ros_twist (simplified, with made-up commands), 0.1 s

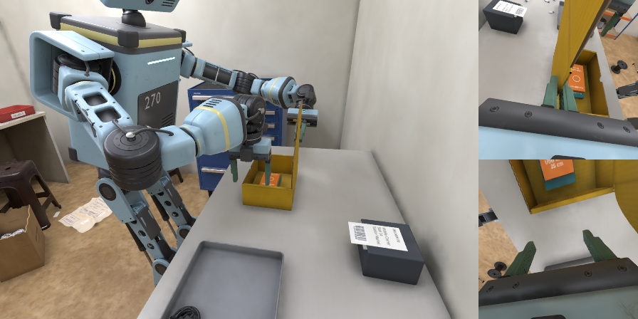R 449 -168 134, 1 0 -100, 100 -4 1, 85. L 570 90 167, -8 -84 -54, -100 8 2, 6. Base. Camera 595 -809 518, -24 87 -44, 97 25 -5

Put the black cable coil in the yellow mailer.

right_twist: {linear: {x: -0.040, y: -0.253, z: -0.010}, angular: {x: 0.01, y: -0.02, z: -1.00}}
right_gripper: {position: 0.092}
left_twist: {linear: {x: 0.000, y: 0.000, z: 0.000}, angular: {x: 0.00, y: 0.00, z: 0.00}}
left_gripper: {position: 0.000}
cmd_vel: {linear: {x: 0.000, y: 0.000}, angular: {z: 0.00}}
